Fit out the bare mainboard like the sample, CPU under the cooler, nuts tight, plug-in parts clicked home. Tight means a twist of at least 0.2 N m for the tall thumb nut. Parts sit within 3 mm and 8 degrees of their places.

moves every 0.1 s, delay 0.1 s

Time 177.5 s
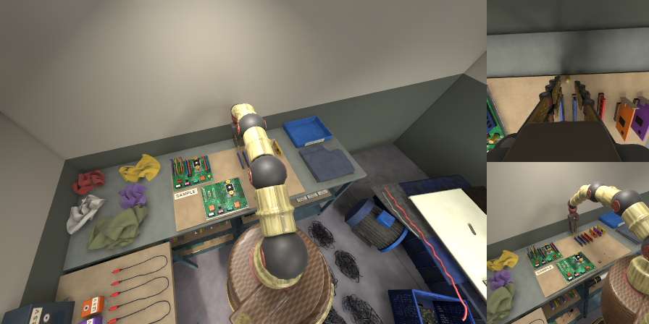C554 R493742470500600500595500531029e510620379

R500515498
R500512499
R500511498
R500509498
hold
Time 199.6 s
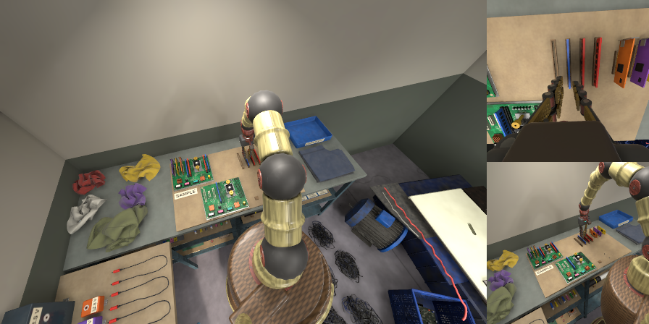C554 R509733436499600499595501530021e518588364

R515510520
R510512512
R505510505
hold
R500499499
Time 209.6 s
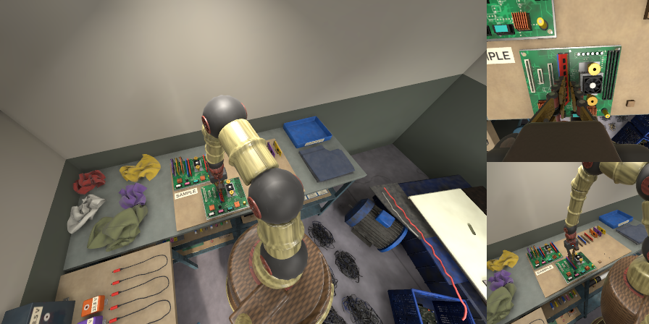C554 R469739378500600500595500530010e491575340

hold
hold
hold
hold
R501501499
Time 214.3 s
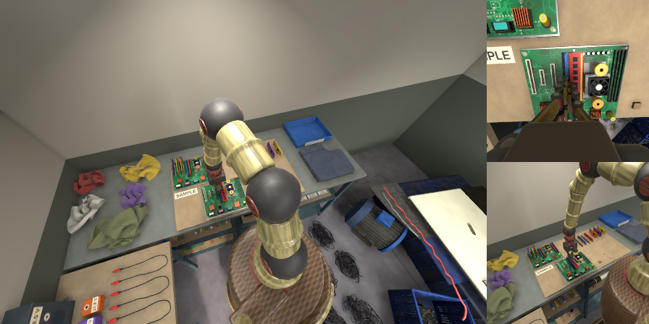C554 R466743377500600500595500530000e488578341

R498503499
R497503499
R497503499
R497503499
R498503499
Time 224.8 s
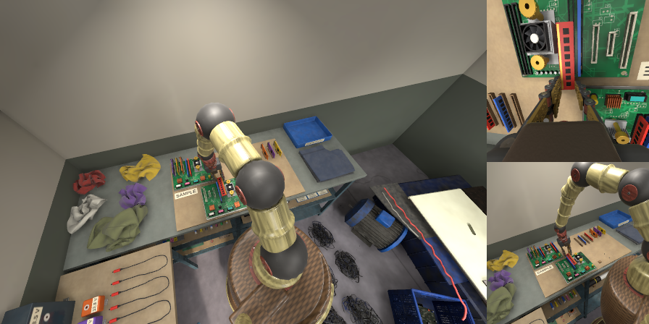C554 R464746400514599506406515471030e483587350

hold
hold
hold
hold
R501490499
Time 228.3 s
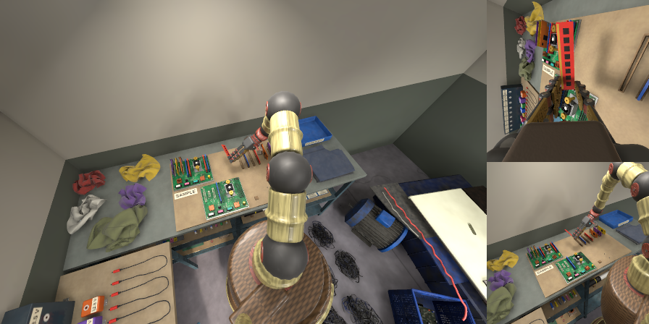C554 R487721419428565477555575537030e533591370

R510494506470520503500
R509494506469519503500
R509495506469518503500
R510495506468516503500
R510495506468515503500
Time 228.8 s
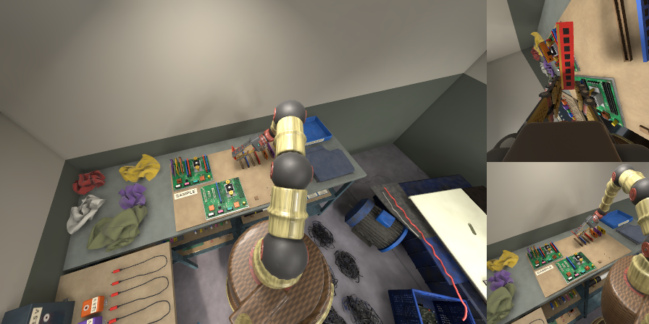C554 R493718423415545472552579467030e543605376

R510495505467514502500
R510495505466513502500
R510494506466511501500
R510495506465510501500
R509495506465508501500
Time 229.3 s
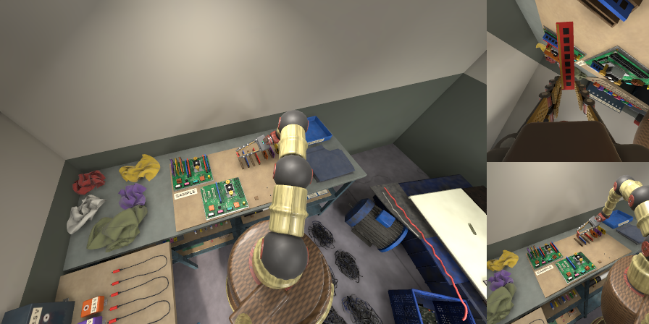C554 R498717427409527470540548422030e548617379

R509497505466507502500
R508502504470505502500
R507508503476504501500
R503513501486502500500
R501513500495501500500
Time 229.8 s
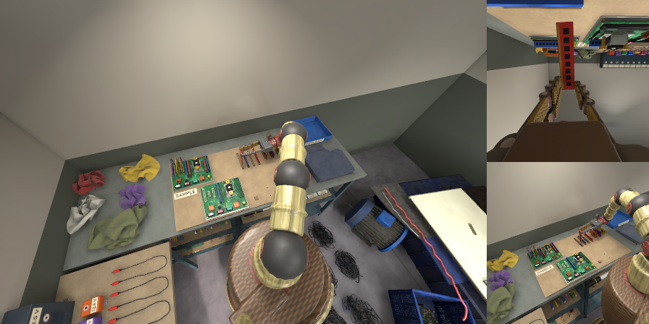C554 R502719430405509469531501405030e552633381

R499508498
hold
R500498498
hold
hold
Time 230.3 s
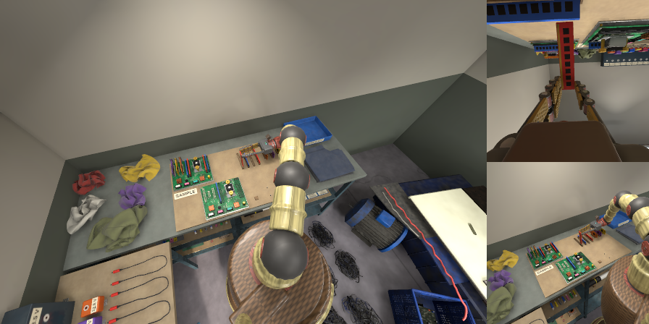C554 R502722430405509469531500405030e552638381

hold
R499498498
hold
hold
R499498498
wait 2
R499500498
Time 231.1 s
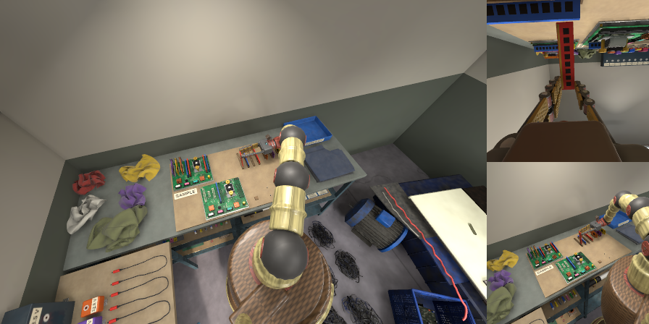C554 R502722430405509469531500405030e552638381

R499502498
R499503498499500500500
R499502499
R499501499
R500501498
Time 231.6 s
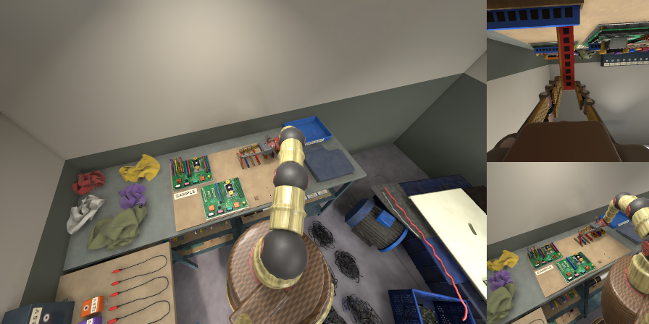C554 R501724430405509469531499405030e552640381

R500501498
R500502498
hold
hold
hold
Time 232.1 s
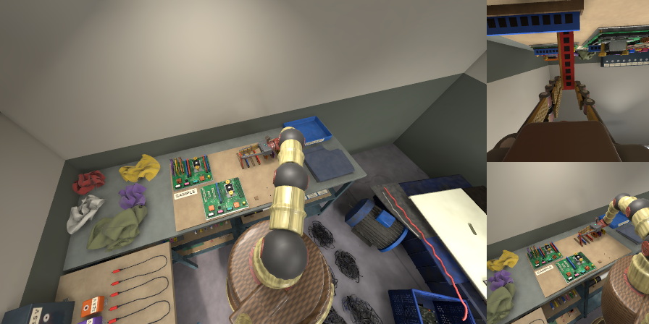C554 R502726430405509469531499405030e552642381

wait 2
R499499498
R499501498
R500502498
R500502498500500501500
hold
R499500498500500500521
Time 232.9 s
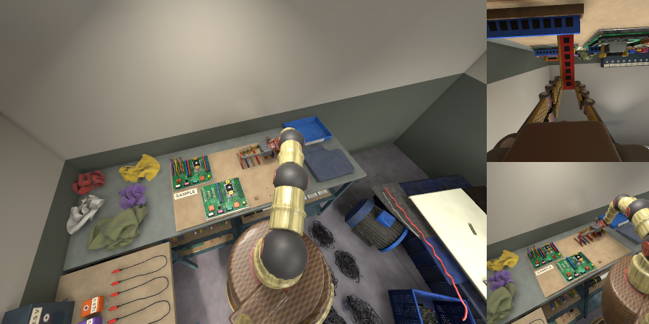C554 R502727430405509469531499405030e552643381

hold
hold
hold
hold
hold
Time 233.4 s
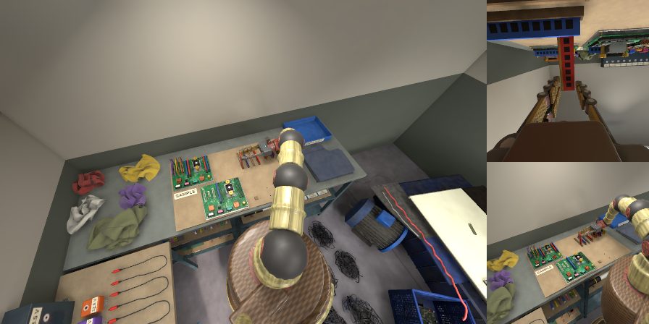C554 R501727430405508469531499405039e552644381

hold
hold
hold
hold
R506497500
R513496501
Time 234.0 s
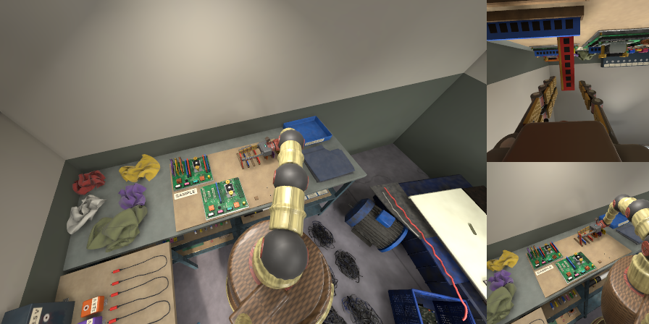C554 R502727430405509469531499405051e552644381

R521495498
R524494492
R524491483500501499500
R520490476500502497500
R512492478499505492500
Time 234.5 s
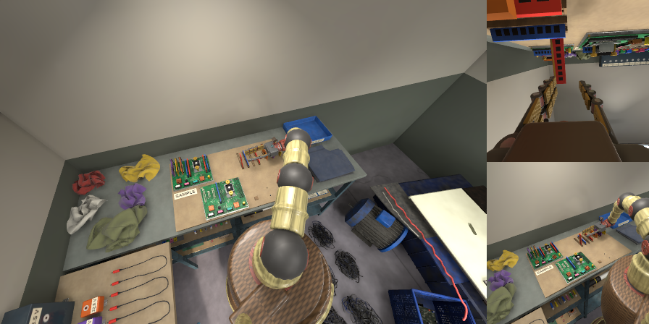C554 R512725426405509471529498404051e558641379

R503496485498508487500
R498498491497510484500
R496500493497512483500
R496500494498514484500
R496499494498515485500
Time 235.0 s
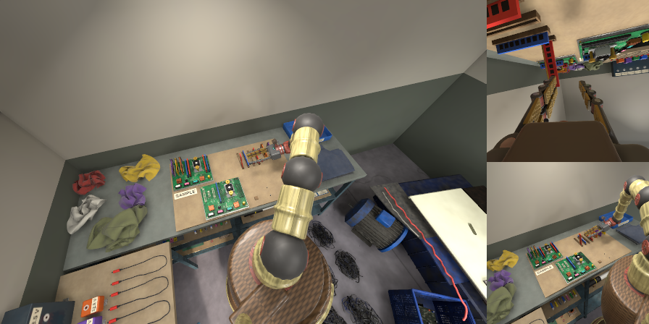C554 R513725420406534490507489401051e561612374

R496499494498515487500
R496499493499516488500
R496499493500517489500
R496498494500518490500
R495499494500519492500
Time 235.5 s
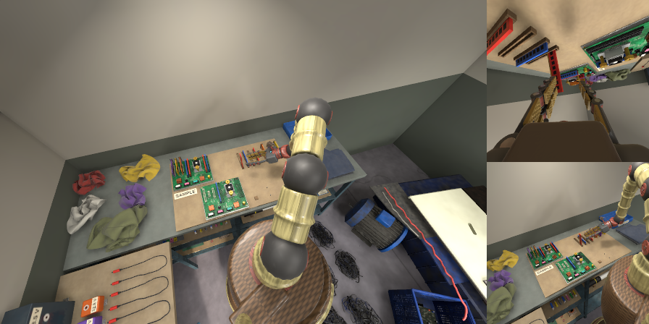C554 R511725418415551513478489403051e558596368

R495499494501519493500
R496499494502519494500
R497499494502519495500
R496499493503520497500
R496499494504520498500
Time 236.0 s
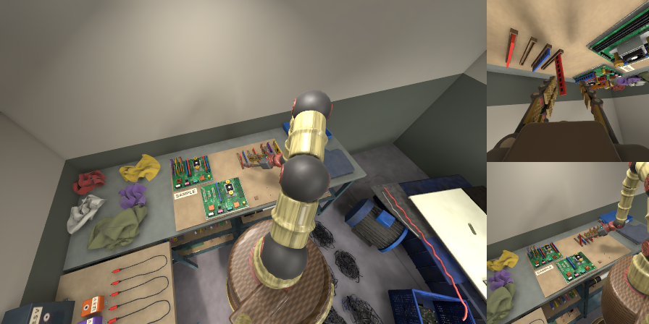C554 R509725416431559542445495417051e551584361

R496498494505520499500
R496498494506519500500
R496499494507519502500
R496499494507519503500
R497498495508519504500
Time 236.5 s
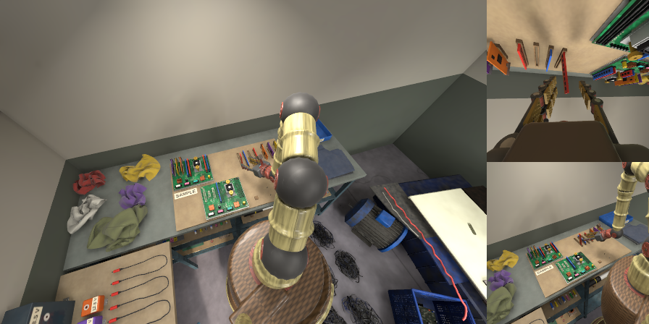C554 R508726414450553568420501441051e542584358

R497498495509518505500
R497499495508513504500
R498500497506509503500
R499499500505506502500
R498500500504505502500
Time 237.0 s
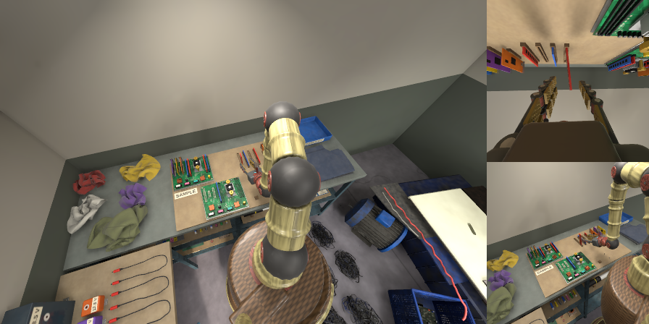C554 R507726412466541584408502462051e531593359

R498499499504505503500
R498502498503504502500
R498506500502503501500
R498508502
R498508503
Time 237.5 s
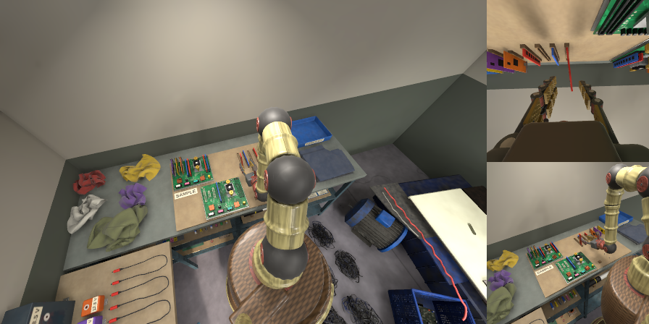C554 R506728413470536589405501468051e526599361

R499507503501500501500
R499508503
R499509503
R498510506
R498511505
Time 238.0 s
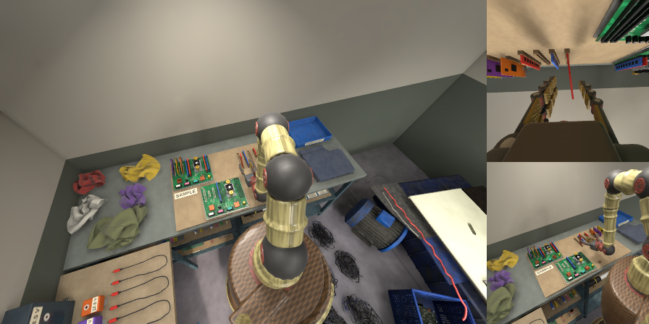C554 R505734416470535589405500468051e525606363

R498506502
R499501499
hold
hold
hold
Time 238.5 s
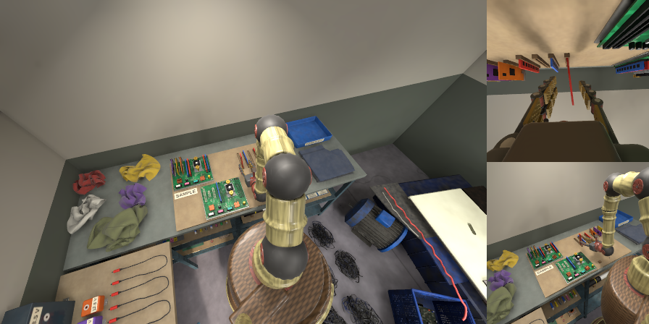C554 R505736417470535589405500468051e525608363

R500498499
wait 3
R499500502500498500500
R499501507500496500500
R499502509501496500500
R498502509
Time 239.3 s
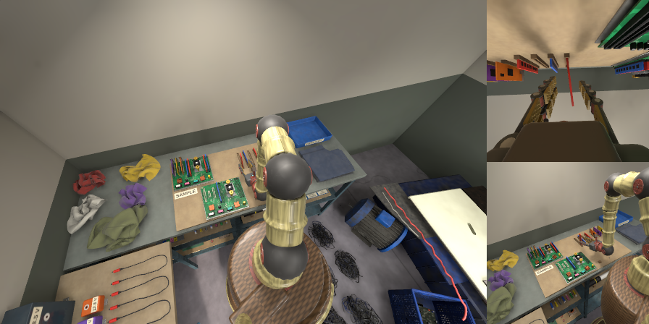C554 R504737418468535588406500465051e527609364

R496502508
R495501508
R496501507
R497501506
R499500503
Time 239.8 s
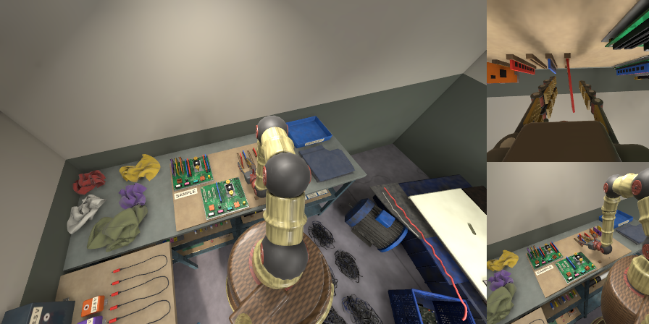C554 R503739423466534588407500464051e526611365

hold
R500498499
R499498499500500500460
R499498499500500500460
R500498499500500500460
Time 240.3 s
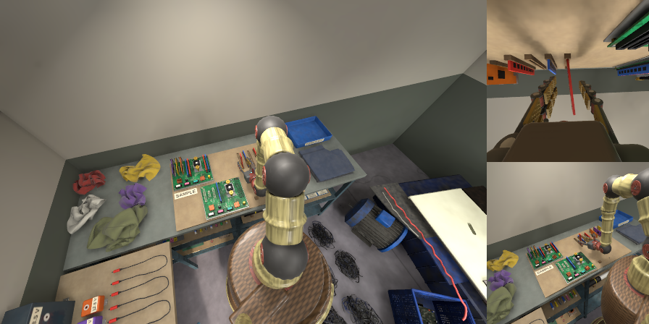C554 R502739424466534588407500464051e526611365

hold
hold
R500498498500500500460
R500498498500500500462
hold
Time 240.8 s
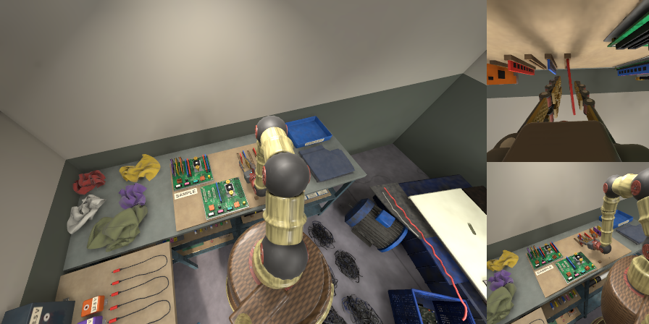C554 R502739424466535587407500464025e526611365

R500498499
hold
hold
hold
hold
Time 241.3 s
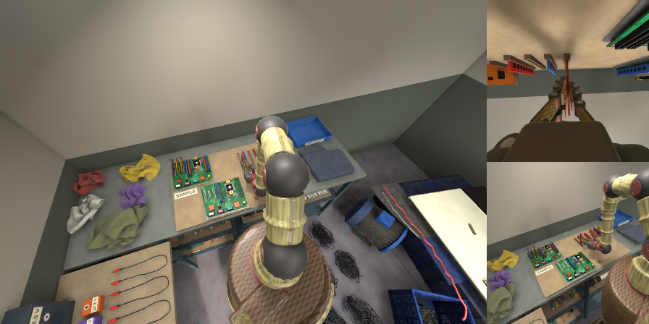C554 R502739424466535587407499464005e526611365

hold
hold
hold
hold
hold
R500492499
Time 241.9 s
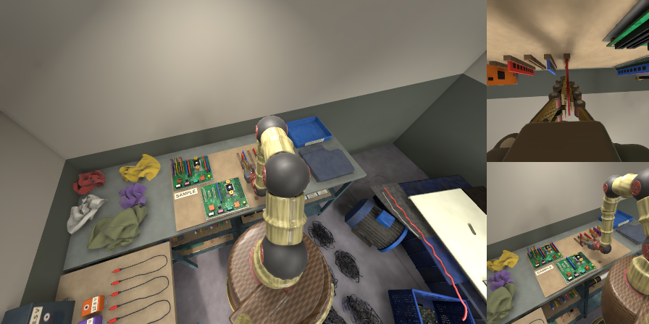C554 R502739424466535587407499464004e526611365

R500487499
R500483499
R501482499
R500477499501499499500
R499475499501498496500
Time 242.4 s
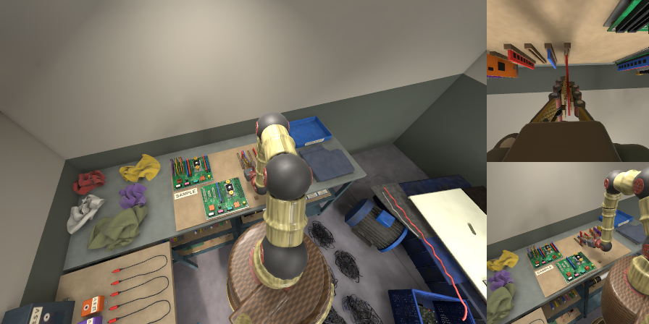C554 R502733424466535587407500464004e526606363

R499478502501495486500
R498486503502491477500
R498493504502488472500
R498498504502486470500
R498500505502485470500
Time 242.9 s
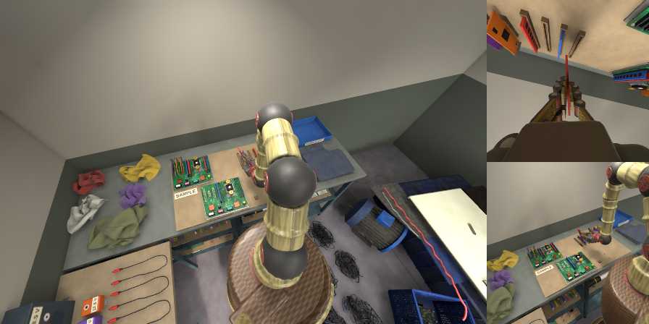C554 R502726426467544584418531452004e525593359

R498500504501485471500
R498499503501484471500
R498498503501483471500
R498499503501482472500
R498500504501481473500
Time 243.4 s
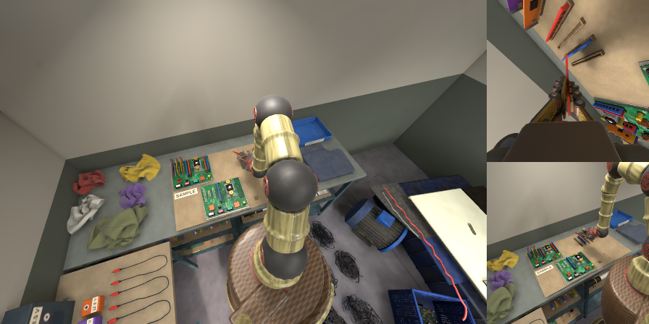C554 R501727429471558576462566435004e523585356

R498499505501480474500
R498499505500480474500
R499499503500479474500
R498499503500478475500
R498499504500477476500
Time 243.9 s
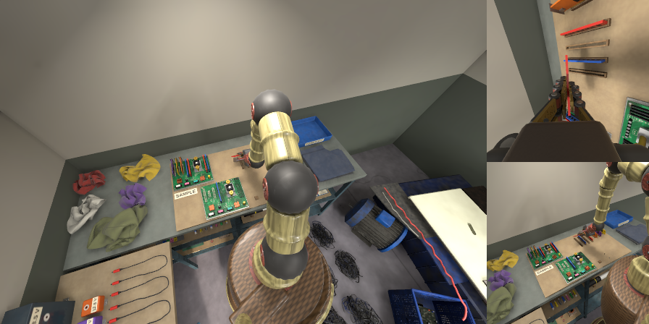C554 R500728432475571566520571432004e521579353

R498499504499477477500
R498499503499477477500
R498499504499476478500
R498499504498475479500
R498499504498474480500
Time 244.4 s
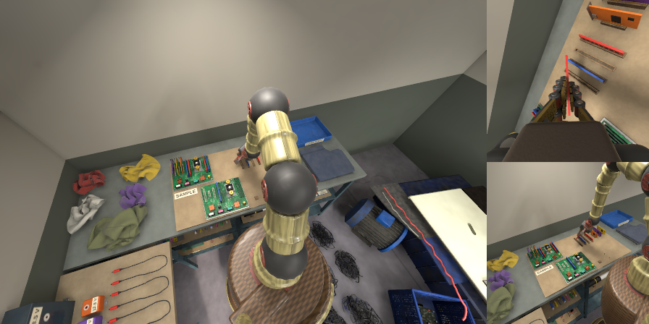C554 R499728435480581555572550452004e519577352

R498499504498473480500
R498499503497473481500
R498498504497473482500
R499499503497475484500
R499501501498481489500
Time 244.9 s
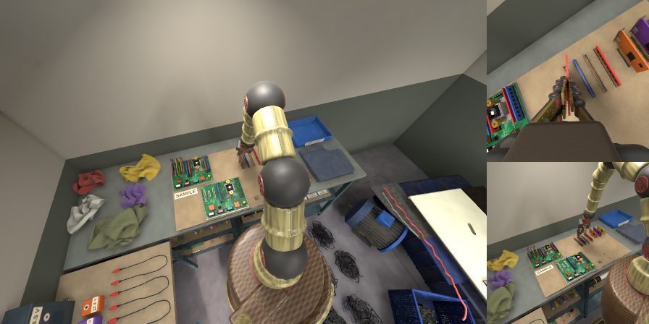C554 R498728437486589542598519493004e516575356

R499500500499489494500
R499499499500494497500
R499498498500495497500
R500500497499495497500
R499500499499494497500
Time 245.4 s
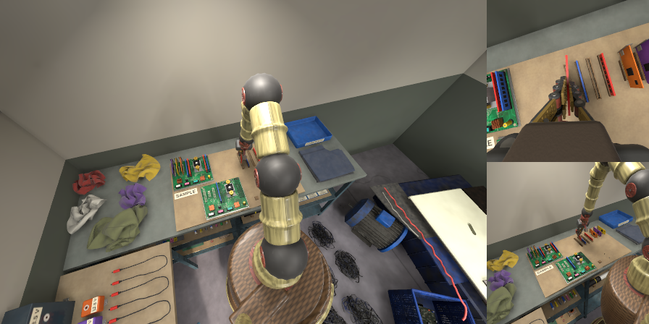C554 R498729438488592538599509510004e515573362

R499501499499494497500
R499500499499495497500
R500500497499495498500
R500500497499494497500
R500507497499493496500
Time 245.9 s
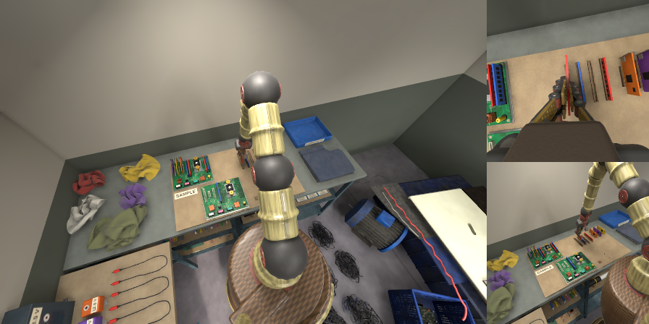C554 R498730438489593536598504520004e514573364

R499514499498491495500
R500521499498493496500e496522514
R500521501e497523511
R501524494499499499500e498524509
R500514498
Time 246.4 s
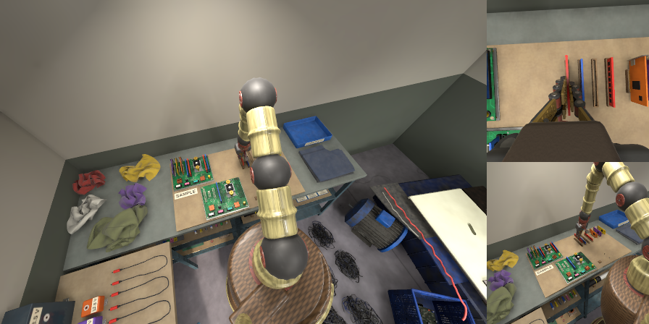C554 R498739439491594532595499530004e513579368

R501511493
hold
hold
hold
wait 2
R501502495501500501500
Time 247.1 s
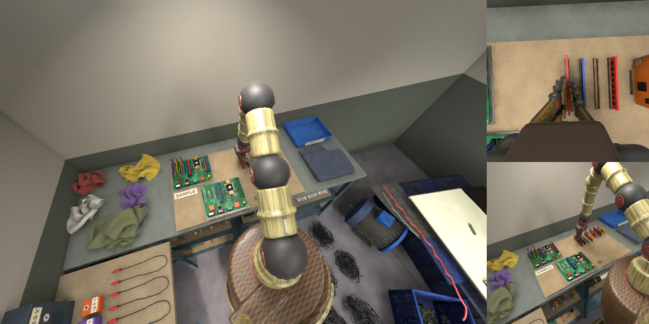C554 R497742439491594532595499530004e512583370

R501505494501500502500
R502506494
R501504495
R500504495
R500504495
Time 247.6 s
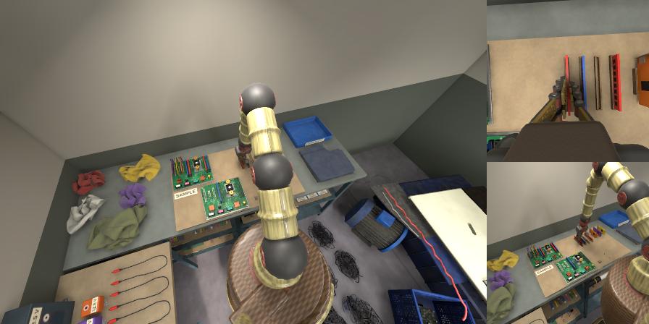C554 R498745438489594532595501530004e513585370

R500506495501500500500
R500506496
hold
R501500496
R501500496
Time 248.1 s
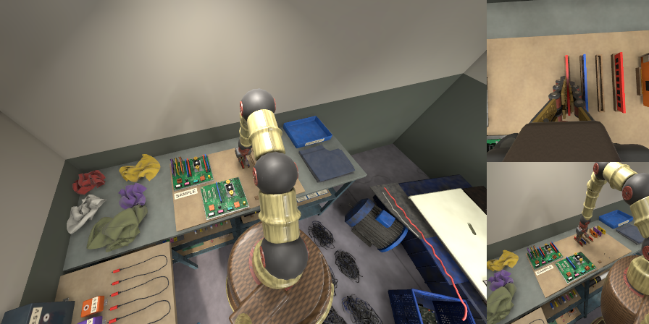C554 R497747439489594534595500530004e513588368

hold
hold
R500500496500500500514
hold
hold
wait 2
